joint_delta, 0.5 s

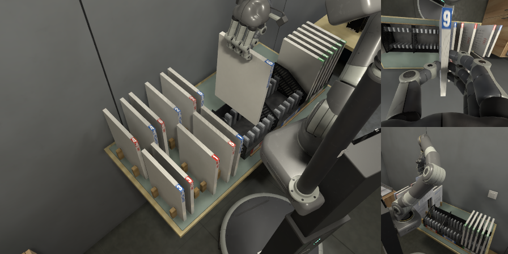R joints 65 46 131 110 -71 120 -79, 349 149 616, -2 9 -100, -30 95 9, 10, tips 0 -18 175, 30 15 178, 0 15 178, -30 16 178. Torso joints 977. Base. Camera -269 612 1261, 53 -23 -82, -42 -91 -2

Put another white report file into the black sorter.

R643589450555416507339490t500520490i500489495m500489495r500490496
